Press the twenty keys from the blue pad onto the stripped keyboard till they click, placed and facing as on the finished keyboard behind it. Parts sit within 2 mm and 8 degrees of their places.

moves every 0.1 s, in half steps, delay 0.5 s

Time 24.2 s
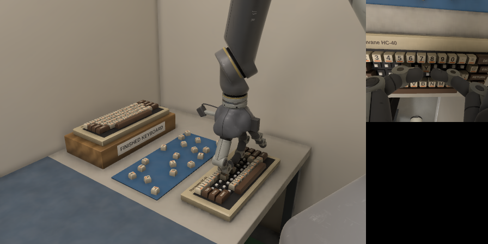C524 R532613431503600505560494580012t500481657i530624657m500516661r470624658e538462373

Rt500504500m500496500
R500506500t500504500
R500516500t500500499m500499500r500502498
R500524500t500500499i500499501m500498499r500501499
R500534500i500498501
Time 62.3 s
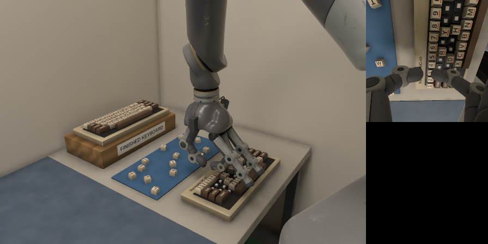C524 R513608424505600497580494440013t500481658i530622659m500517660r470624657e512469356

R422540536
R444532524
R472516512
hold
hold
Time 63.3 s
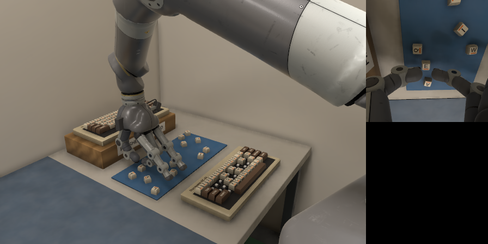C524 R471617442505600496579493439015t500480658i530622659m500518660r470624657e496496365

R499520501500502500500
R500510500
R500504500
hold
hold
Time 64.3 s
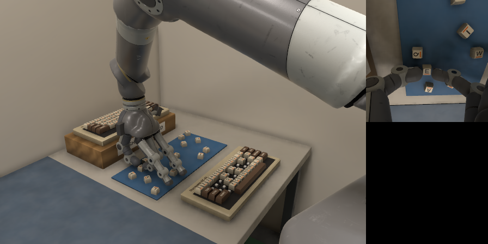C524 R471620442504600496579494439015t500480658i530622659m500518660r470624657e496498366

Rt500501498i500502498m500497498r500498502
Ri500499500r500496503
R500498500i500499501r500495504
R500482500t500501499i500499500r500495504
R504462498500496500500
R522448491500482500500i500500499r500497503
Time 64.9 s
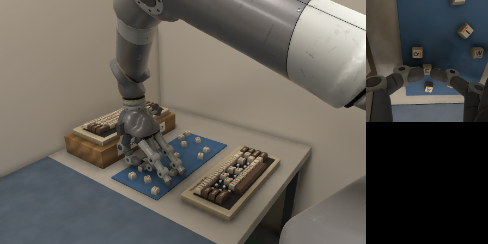C524 R471620442504600496579494439009t500483659i530621660m500515661r470624657e496498366

R543446481500464500500i500496503r500497503
R567462470499442499500r500496504
R587484464500426497500
R594498460500420497500
R595500458499418499500i500499501r500502498
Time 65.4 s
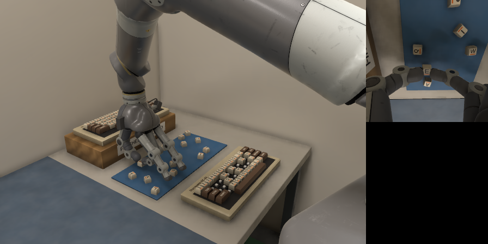C524 R472615442504600497581494441009t500482658i530618663m500515660r470618662e497495365

R595498461499418499500
R595498461500420497500
R595500458500420497500r500498501
R591502460499422499500r500496503
R574506469499436499500
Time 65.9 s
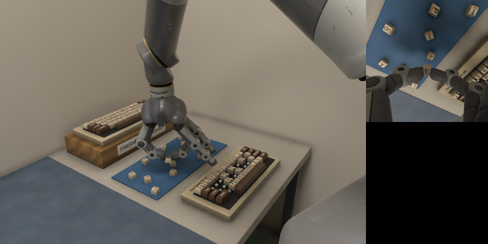C524 R493608433506600501600494501009t500482658i530614666m500515660r470615666e508476361

R552512478499454499500
R525510488499478499500
R508504497500494500500
hold
hold
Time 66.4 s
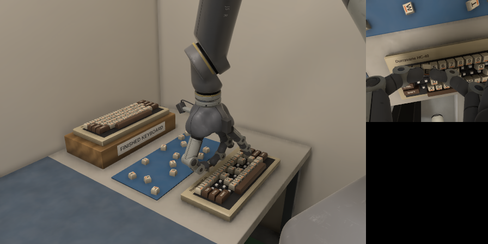C524 R519608422505600505571493570009t500482658i530613666m500515660r470614665e529461362

R499512499
R499522499
R500520500
R501512501
hold
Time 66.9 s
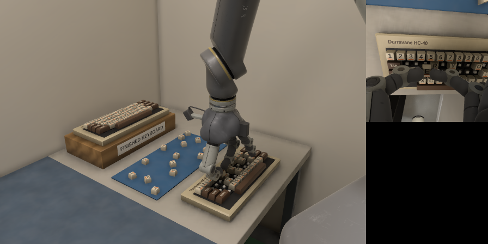C524 R524610420504600506559493580009t500482658i530613666m500515660r470613666e534458363

R500500500
hold
R500500500
Rm500499499
Rt500501500m500499500
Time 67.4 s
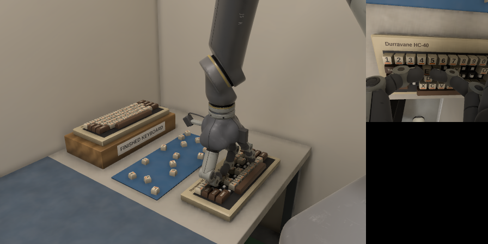C524 R524614420504600506560493580009t500482658i530613666m500515660r470613666e533461366

R500498500t500499500m500501500
R501494501
R501490501497500500500
Ri500504497m500501500r500504497
R501498501i500508494r500508494
Ri500509493r500509493
Ri500507494r500507494
Rt500504500i500504496m500496500r500505495
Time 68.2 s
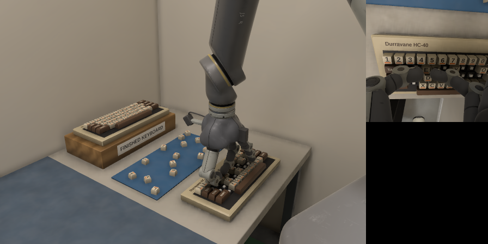C524 R524613420504600506560493580011t500482658i530613666m500515660r470613666e533460366

Rt500505500m500495500r500503497
Rt500505500m500495500
Rt500504500m500495500
Rt500504500m500495500
Rt500504500m500496500
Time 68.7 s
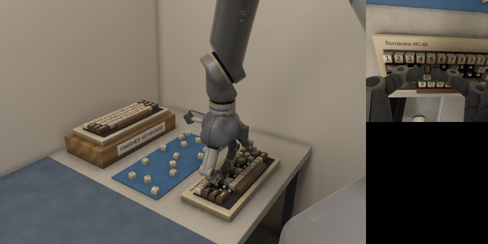C524 R524613420504600505560494580011t500482658i530622659m500516660r470622659e534460366

R500502500t500501500m500499500
R500510500t500500499i500504497m500498499r500499501
R500520500t500500499i500503497r500498502
R500528500i500502498r500497503
R500536500
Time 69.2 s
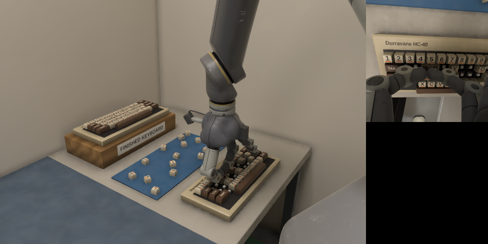C524 R524613420504600505560494580000t500488658i530620661m500509660r470624657e534460366

R500534500i500498501r500498502
Ri500498502
Rr500499501
hold
R501526501r500500499
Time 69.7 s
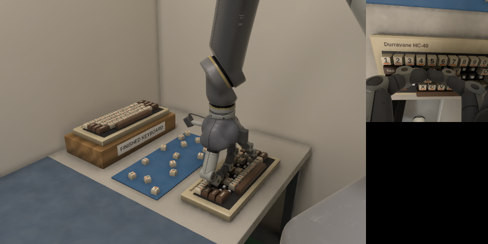C524 R524615420504600505560494580000t500488655i530622659m500509658r470622659e533461367

R501496501t500498504i500500499m500500503r500501499
R499466501500502500500t500494504i500503497m500505503r500503497
R477458503500508500500t500492502i500504496m500509501r500504497
R453468505500514500500
R422488514500524500500i500502498
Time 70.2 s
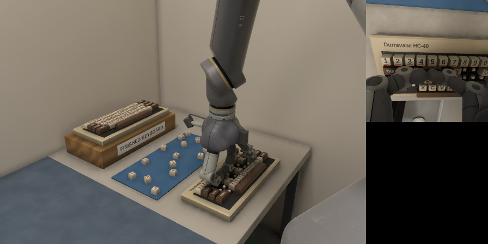C524 R524615420503600506560494580000t500488654i530621661m500509657r470621661e533462368

R401498519500532500500
R393500519500534500500m500501500
R393504519500534500500
R394520518500534500500e436552506
R397536518500532500500
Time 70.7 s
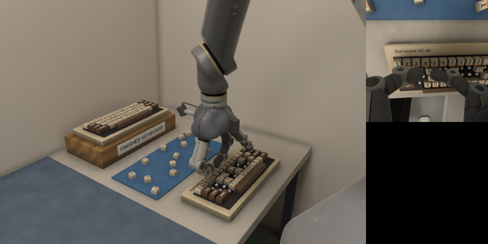C524 R517608421504600505566494575013t500481658i530624657m500516660r470625657e532459362

R417540514501526501500
R441532510501518501500
R472516506500510503500
hold
hold
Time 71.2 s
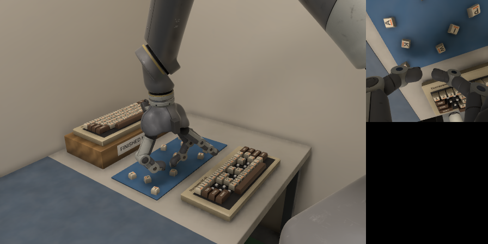C524 R487611426506600503587494549015t500480658i530624657m500518660r470625657e514470361

hold
R500510500
R500520500500498500500
R501520499
R501512499
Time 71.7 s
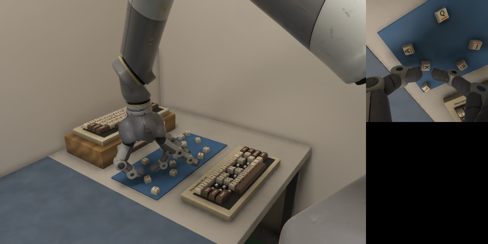C524 R477616429506600502592494538015t500480658i530624657m500518660r470624657e505480362

hold
hold
hold
Rt500506500m500495500
hold
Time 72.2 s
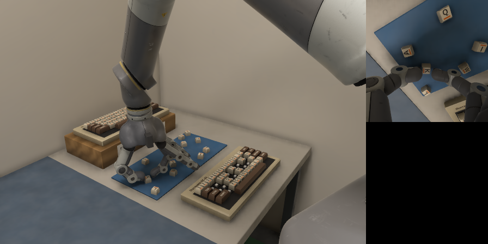C524 R477620428506600502592494539015t500480658i530624657m500518660r470624657e504482363

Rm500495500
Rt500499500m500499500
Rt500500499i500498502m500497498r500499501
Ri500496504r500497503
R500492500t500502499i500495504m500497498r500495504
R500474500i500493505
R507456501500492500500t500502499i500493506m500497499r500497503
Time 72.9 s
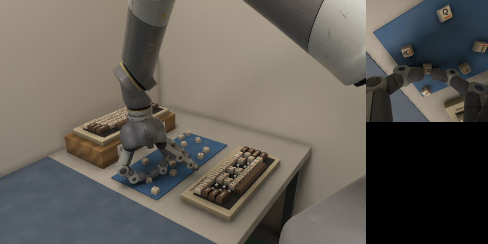C524 R477620428505600502592494539009t500484658i530624657m500515661r470624657e505482363

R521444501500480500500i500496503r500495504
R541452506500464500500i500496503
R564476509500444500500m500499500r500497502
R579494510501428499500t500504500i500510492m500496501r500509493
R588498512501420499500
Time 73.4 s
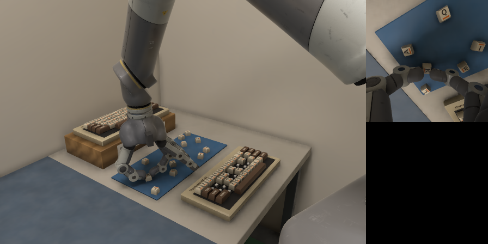C524 R477617428505600502592494539009t500483658i530619661m500515660r470620661e505480363

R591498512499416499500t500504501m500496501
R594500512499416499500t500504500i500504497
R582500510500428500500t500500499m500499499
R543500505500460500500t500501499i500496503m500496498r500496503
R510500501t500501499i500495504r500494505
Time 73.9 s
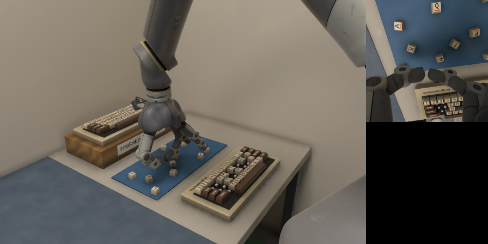C524 R490608430504600505567493574003t500485657i530615664m500511659r470617664e518469364

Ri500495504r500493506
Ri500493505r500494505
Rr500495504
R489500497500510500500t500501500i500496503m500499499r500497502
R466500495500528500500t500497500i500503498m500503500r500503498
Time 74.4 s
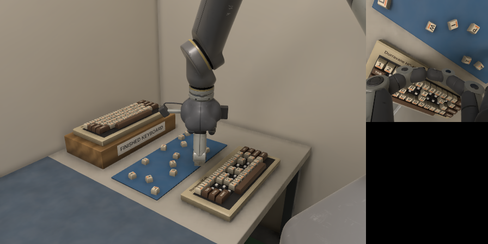C524 R511608433500600507507493599000t500488658i530624658m500508660r470624658e536462371

R439500494500550500500t500493500i500508494m500509500r500508493
R416500492500570500500t500492500i500509493m500510500r500509492
R402510489500582500500t500494500
R398528488500586500500r500505496
R411540492500578500500m500501500
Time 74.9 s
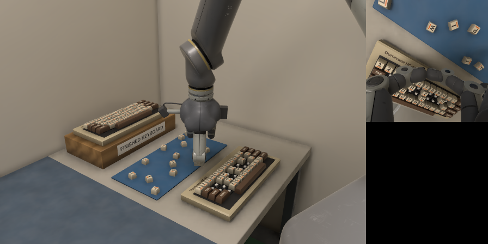C524 R509608433501600507513493599000t500488658i530615664m500508660r470615665e533463370

R432538496500560500500
R459524497501536501500r500504496
R484508496501514501500
hold
Rr500504496
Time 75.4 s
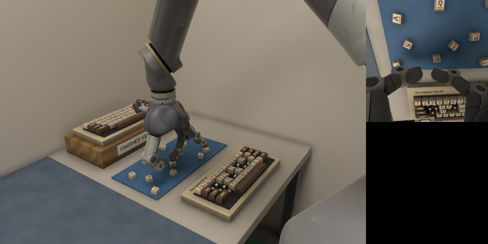C524 R488611430504600504570494572015t500480658i530625657m500518660r470620661e515472365

R501500501r500503497
hold
R500502500
R500510500500506500500
R501520501500512500500r500503497
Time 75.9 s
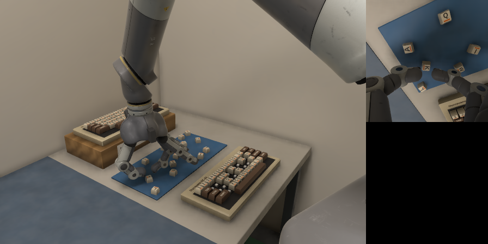C524 R477616429506600503588493547015t500479658i530625657m500518660r470622660e506480363

R501518501500510500500
R503512500
Rr500503497
R500502500
Rr500503497
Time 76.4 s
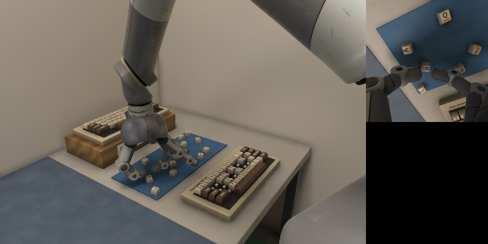C524 R478618429506600503589494544016t500479658i530625657m500518660r470621661e505480363

Rr500503497
Rt500504500m500496500r500506494
Rt500505500m500495500
Rm500495500
Rt500504500m500495500
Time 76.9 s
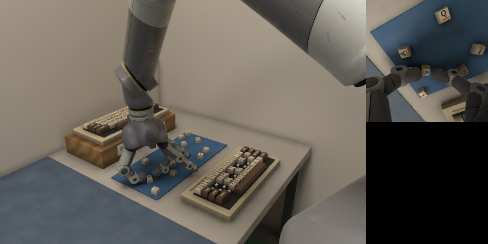C524 R478620429506600503591494542016t500479658i530625657m500518660r470619662e504482364

Rt500500499i500498502m500497498r500505496
Ri500496504r500503498
R500500500i500495504r500501499
R500496500i500496503r500498501
R500490500i500497503r500498502
R501478499t500502499i500495504r500495503
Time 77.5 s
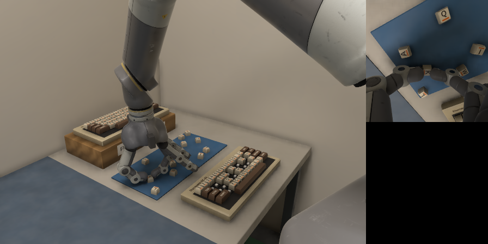C524 R478620429506600503591494542009t500483659i530625657m500515661r470619662e504482364

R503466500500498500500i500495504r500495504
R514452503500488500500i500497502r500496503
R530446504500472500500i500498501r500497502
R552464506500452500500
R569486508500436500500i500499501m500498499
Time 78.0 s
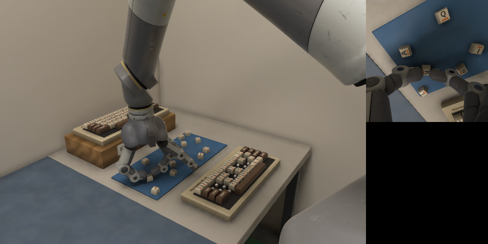C524 R478619429506600503591494542010t500481658i530619662m500514660r470619662e505482363

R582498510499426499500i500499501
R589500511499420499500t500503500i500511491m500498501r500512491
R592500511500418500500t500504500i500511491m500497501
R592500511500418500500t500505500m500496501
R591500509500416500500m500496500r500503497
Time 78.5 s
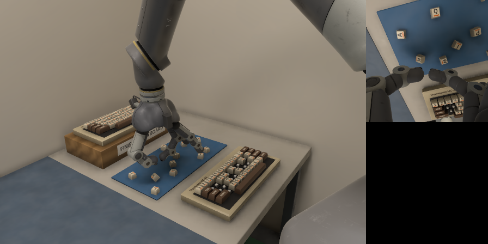C524 R486608430504600505576494565007t500483657i530614665m500513659r470613666e513472362

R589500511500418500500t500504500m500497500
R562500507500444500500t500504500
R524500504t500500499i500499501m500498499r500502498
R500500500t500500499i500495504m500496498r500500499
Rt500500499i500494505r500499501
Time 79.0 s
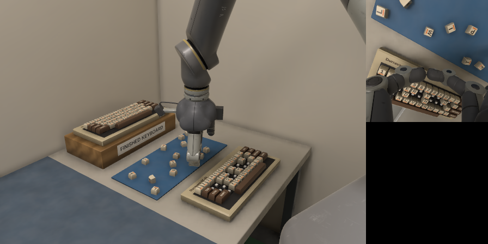C524 R511608433500600507508493599000t500487657i530624657m500509660r470624658e533463370

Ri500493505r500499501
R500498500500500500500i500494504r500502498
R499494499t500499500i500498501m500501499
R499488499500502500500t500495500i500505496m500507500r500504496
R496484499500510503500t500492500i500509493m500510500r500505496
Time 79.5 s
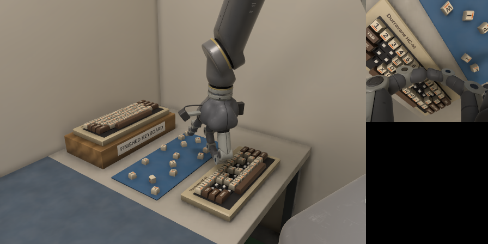C524 R521608434498600507475493596000t500488657i530622659m500508660r470619662e545460374

R490482499499522504500m500509500r500504497
R482488496500540508500r500505496
R473496496502554510500r500505495
R469500495503562511500
R466502492505568513500
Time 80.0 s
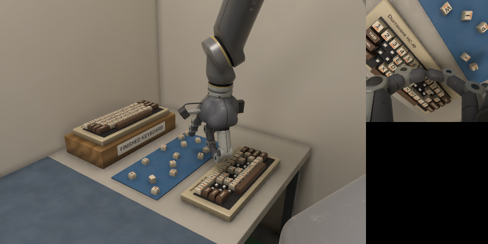C524 R521606434498600507476493597003t500485657i530619661m500511660r470617664e546460373

R466500492507570513500r500505496
R466500492510570513500
R464500491510566513500
R466500492510564510500r500501499
R470500494511560505500
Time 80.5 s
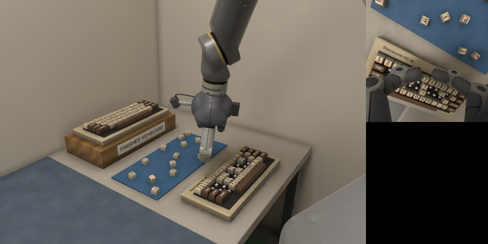C524 R514604433493599511523491597015t500480657i530624657m500518660r470621661e542458370

R470502494510556504500
R470500494510554504500
R472500495511552503500
R472500495511552500500e419542428
R469502495513556498500
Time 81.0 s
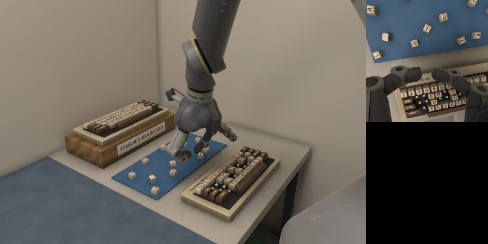C524 R505604432493597524578490562016t500479657i530624657m500518660r470625656e530458360

R467502496514560497500
R465502494514562497500
R462500494514564497500
R462500497514568494500
R462502497513570490500
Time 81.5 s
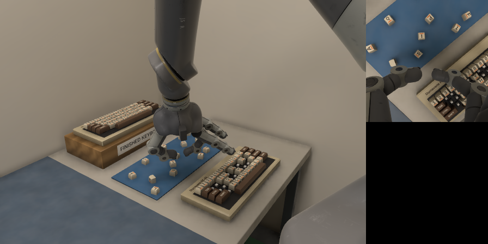C524 R497604430506594534598488514016t500479657i530624657m500518660r470625657e510466342

R462504497511568488500
R466504498510564490500
R472502501507558493500
R482502502504542493500
R490508502501526496500
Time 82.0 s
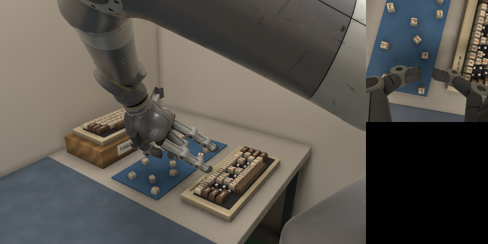C524 R488604429532589534586487451016t500479657i530624657m500518660r470625657e486492322

R497526500499512499500
R501542501
R501550501
R500542500
R501522501
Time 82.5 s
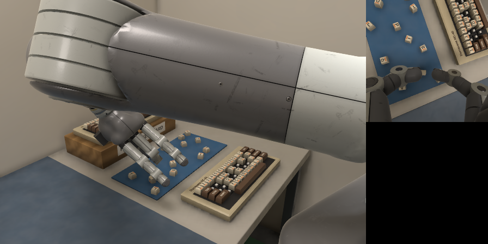C524 R480605428553583518550487414016t500479657i530624657m500518660r470625657e478516327

hold
hold
hold
R500512500500502500500
R500524500
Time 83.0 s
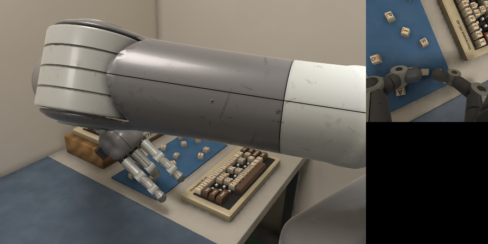C524 R480615427554583516547486413016t500479657i530624657m500518660r470625657e477523330

R501522501500502500500
R500512500
hold
R499502499
hold
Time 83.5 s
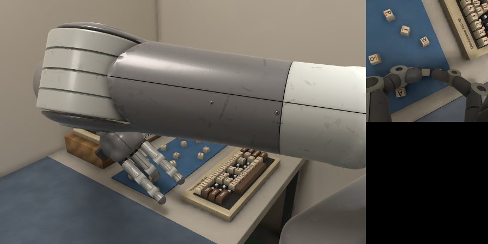C524 R480617428554583515546486413016t500479657i530624657m500518660r470625657e477524331

hold
Rt500504500m500496500
Rt500505500m500495500
hold
Rt500499500m500499499
Rt500500499i500496504m500497498r500496503
Ri500494505r500494505
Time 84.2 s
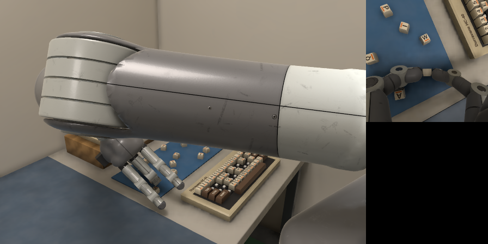C524 R480620428554583515546486412016t500479657i530624657m500518660r470625657e477527332

Rt500502499i500493506m500497499r500493506
Ri500493506r500492506
R501498501i500492506r500492506
R501486501i500495504
R500476500i500499501r500496503
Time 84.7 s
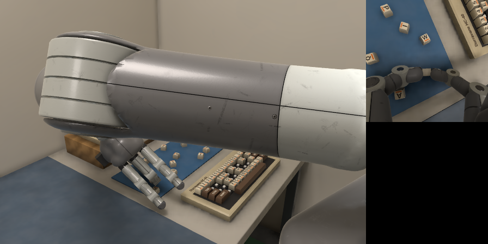C524 R480619428554583515546486412012t500481658i530623658m500516660r470623659e477527332

R500482500i500499500
Rt500502499i500501499m500498499
hold
Ri500498501
R501494499
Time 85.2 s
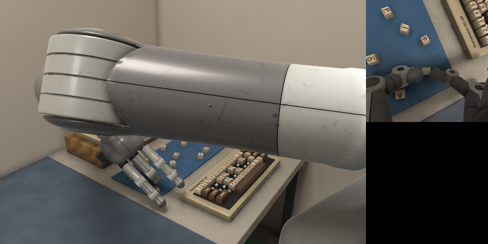C524 R480618428554583515546486412010t500482658i530613666m500515660r470613666e477526332

R501468499
R500444500
R501452501496494507500
R503474503489488514500
R506488503481480523500
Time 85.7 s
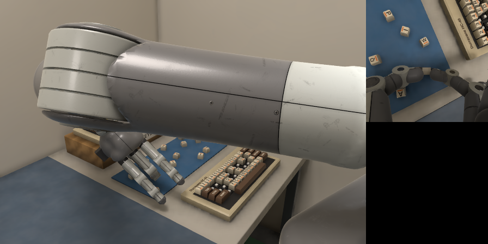C524 R480616428554583515546486412010t500482658i530612667m500515660r470611668e477524331

R507494504472472532500
R509496505465466536500
R509498508461464538500
R506500508457462536500
R504498510454462533500
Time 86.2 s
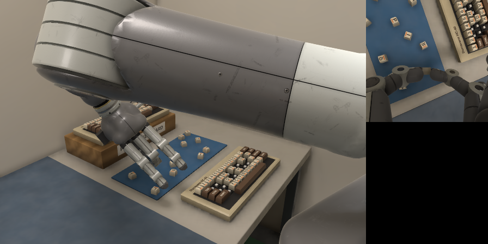C524 R480606428546588514553485417010t500482658i530610668m500515660r470611668e478515330

R503498511451462531500
R504500510450464526500
R504502510451466522500
R502502510454470517500
R502504507465476511500
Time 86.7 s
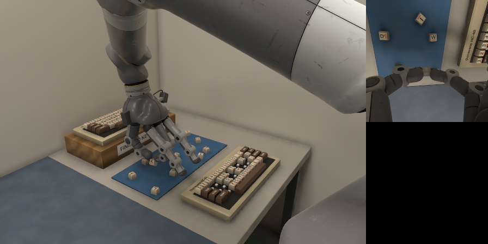C524 R481606429514598489582482446010t500482658i530610668m500515660r470611668e491493349

R502508504475484506500
R501526499
R501548499496498502500
R499556499
R499552499
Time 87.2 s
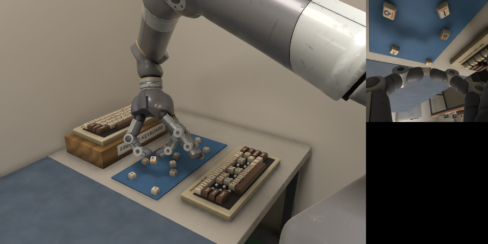C524 R481606431505587451597485483010t500482658i530610668m500515660r470611668e505498380

R500536500
R500520500
hold
hold
hold
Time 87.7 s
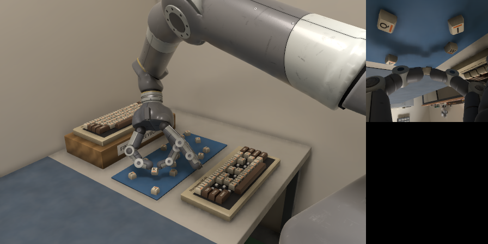C524 R482616431506582444599486490010t500482658i530610668m500515660r470611668e507510388

Rt500501500m500499500
Rt500501500m500499500
Rt500498500m500502500
Rt500497500m500503500
Ri500502499r500502499
